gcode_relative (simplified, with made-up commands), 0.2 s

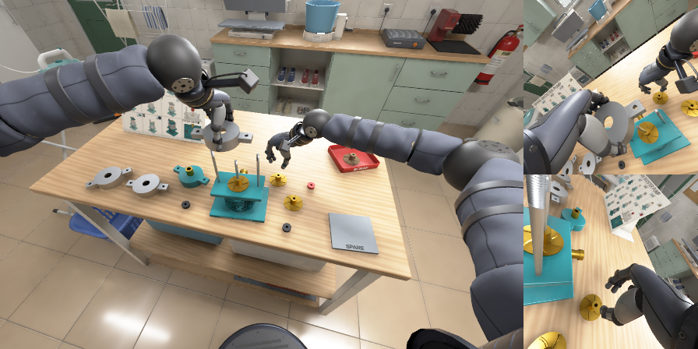R 627 -120 97, 0 0 -100, 78 63 0, 33, tips 15 23 124, 24 71 126, 6 70 125, -10 40 66, -22 39 60. L 551 38 284, 0 0 -100, -97 24 0, 81, tips 15 -1 124, 21 -96 125, 3 -98 125, -12 -94 122, -28 -93 107. Base. Head -6 48. Camera 129 -10 590, 67 -7 -74, -11 -99 0

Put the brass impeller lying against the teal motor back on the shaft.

T1 G91 G1 X-0.9 Y-4.3 Z-24.5 A0.0 B0.0 C4.5 S32.9
T2 G91 G1 X-9.7 Y-18.8 Z-7.8 A0.0 B0.0 C0.0 S66.5
